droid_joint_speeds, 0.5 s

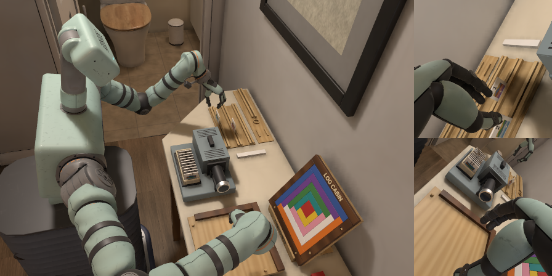R joints 47 99 -38 104 155 -77 -45, 443 -350 172, 0 0 -100, 18 98 0, 68, tips 13 -1 104, 18 80 105, 4 79 105. L joints 44 24 7 110 83 -130 42, 553 233 137, 0 -2 -100, -90 43 -1, 23, tips 12 -21 105, 18 -57 106, 3 -57 106. Torso joints 178. Base. Camera 206 -782 1013, 22 67 -71, 96 -26 5

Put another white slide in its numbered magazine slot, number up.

[0.00, 0.00, 0.00, 0.00, 0.00, 0.00, 0.00, 0.15, 0.000, 0.000, 0.000, 0.000, 0.000, 0.000, 0.000, 0.000, 0.000, -0.10, -0.08, -0.04, -0.20, -0.77, 0.43, 0.06, 0.72, 0.000, 0.000, 0.000, 0.000, 0.000, 0.000, 0.000, 0.000, 0.000, 0.000, 0.000, 0.000, 0.000]
